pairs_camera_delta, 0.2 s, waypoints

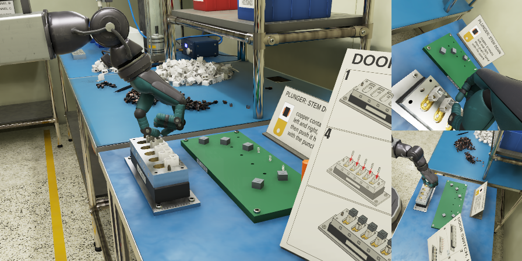R -67 18 828, -6 99 9, 93 2 38, 0, tips 17 38 104, 19 55 103, 7 36 85, -9 31 77, -18 32 69. Base. Camera 368, -4 -94 -34

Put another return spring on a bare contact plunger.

position x=-1 y=+0 z=+0 rotation rx=-3.0 ry=+2.1 rz=-5.5 thumb thumb_x=+0 thumb_y=+0 thumb_z=+0 index index_x=+0 index_y=-1 index_z=-1 middle middle_x=+0 middle_y=+0 middle_z=+0 ring ring_x=+0 ring_y=+0 ring_z=-1 little little_x=+1 little_y=+1 little_z=+0 | base forward=+0 left=+0 turn_left=+0.0
